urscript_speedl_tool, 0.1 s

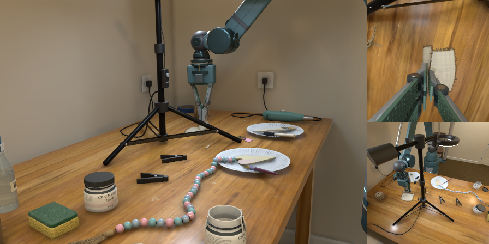R 75 302 1408, 1 100 -1, -96 1 28, 2. Camera 376, -1 23 97, 100 2 0

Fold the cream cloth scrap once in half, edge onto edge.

speedl(in_tool([0.002, 0.108, 0.071, 0.00, 0.00, 0.00]), a=5)
rq_move(255)
